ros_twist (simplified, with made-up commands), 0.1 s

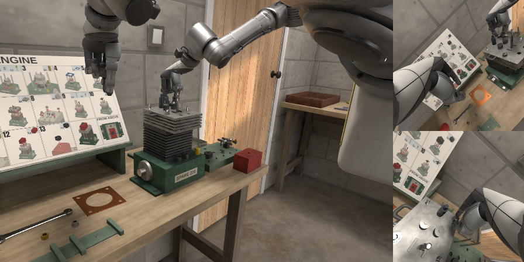R 696 -73 254, -1 1 -100, 100 0 -1, 6, tips 16 35 134, 17 67 135, 7 48 69, -11 45 61. L 595 214 332, 0 0 -100, -96 26 0, 11, tips 15 -31 134, 17 -70 135, 7 -47 80, -11 -43 71. Base. Camera 42 512 422, 64 -71 -29, -73 -68 6

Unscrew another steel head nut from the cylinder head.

right_twist: {linear: {x: 0.000, y: 0.000, z: 0.000}, angular: {x: 0.00, y: 0.02, z: -1.91}}
right_gripper: {position: 0.007}
right_thumb: {thumb_x: 0.000, thumb_y: 0.000, thumb_z: 0.000}
right_index: {index_x: 0.000, index_y: 0.000, index_z: 0.000}
right_middle: {middle_x: 0.000, middle_y: 0.000, middle_z: 0.010}
right_ring: {ring_x: 0.000, ring_y: -0.012, ring_z: 0.018}
left_twist: {linear: {x: 0.000, y: 0.000, z: 0.000}, angular: {x: 0.00, y: 0.00, z: 0.00}}
left_gripper: {position: 0.010}
left_thumb: {thumb_x: 0.000, thumb_y: 0.000, thumb_z: 0.000}
left_index: {index_x: 0.000, index_y: 0.000, index_z: 0.000}
left_middle: {middle_x: 0.000, middle_y: 0.000, middle_z: 0.000}
left_ring: {ring_x: 0.000, ring_y: 0.000, ring_z: 0.000}
cmd_vel: {linear: {x: 0.000, y: 0.000}, angular: {z: 0.00}}
